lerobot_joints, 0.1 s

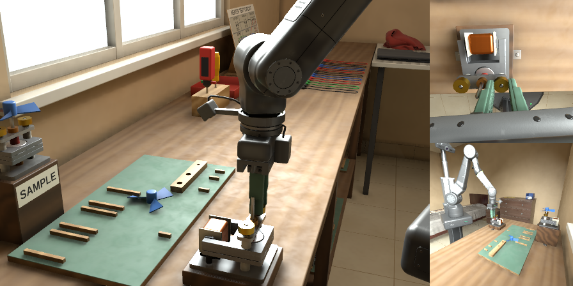R joints -50 35 107 0 39 26, 360 254 118, 0 0 -100, 40 -92 0, 22. Torso joints 491. Base. Camera -18 809 466, 61 -72 -35, -76 -65 0
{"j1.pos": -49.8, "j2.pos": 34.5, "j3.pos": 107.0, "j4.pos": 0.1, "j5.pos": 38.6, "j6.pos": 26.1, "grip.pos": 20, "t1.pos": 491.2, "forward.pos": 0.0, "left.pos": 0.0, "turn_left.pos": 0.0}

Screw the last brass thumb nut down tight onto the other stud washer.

{"j1.pos": -49.8, "j2.pos": 34.7, "j3.pos": 106.8, "j4.pos": 0.1, "j5.pos": 38.4, "j6.pos": 51.9, "grip.pos": 0, "t1.pos": 491.2, "forward.pos": 0.1, "left.pos": 0.2, "turn_left.pos": 0.0}
